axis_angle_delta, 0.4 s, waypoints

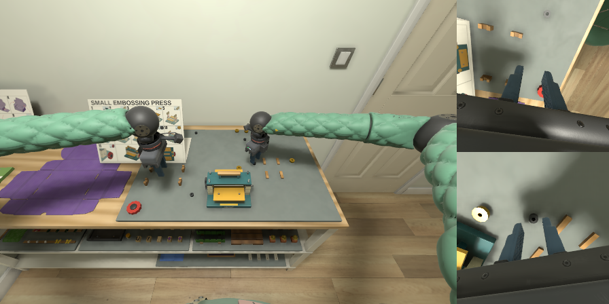R 714 -127 51, 0 0 -100, 70 -71 0, 30. L 553 242 169, 1 0 -100, -100 0 -1, 30. Base. Camera 145 2 666, 71 0 -71, 0 -100 0

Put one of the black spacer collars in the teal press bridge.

right position: 0.2 0.0 -2.5; rotation: -0.16 -0.97 0.17 0.1
left position: 0.0 0.0 0.0
base: 0.0 0.0 0.0
